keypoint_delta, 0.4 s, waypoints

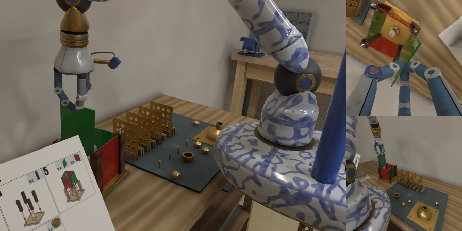R -220 285 703, -6 100 4, -38 2 -92, 0, tips 0 -9 146, 5 4 146, -5 4 146. Base. Camera 542, 2 39 92, 100 -6 0

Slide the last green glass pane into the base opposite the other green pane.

R489518505520500519500501471t500523485i474484477m527483476 B500500500
